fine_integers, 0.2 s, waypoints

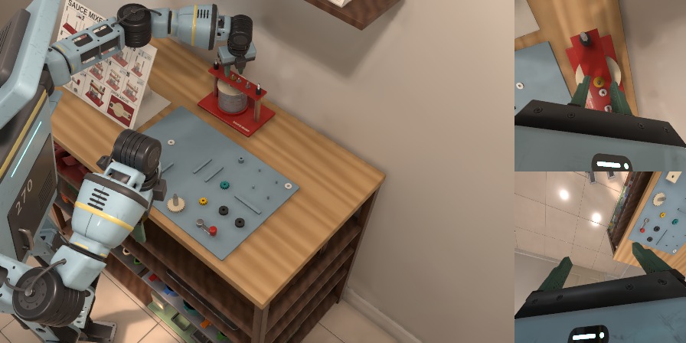R 418 -111 397, 0 0 -100, 0 100 0, 110. L 479 644 170, -13 22 -97, 87 49 0, 36. Base. Camera 710 -813 1450, -6 63 -77, 99 15 5
41819,-11126,39721,59,31411,76,11000,47878,64408,16973,-14711,-25124,-1914,3554,0,0,0

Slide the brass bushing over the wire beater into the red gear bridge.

41761,-11166,39765,54,31401,82,11000,47272,62928,19890,-13347,-25702,-1808,3554,17,-12,2
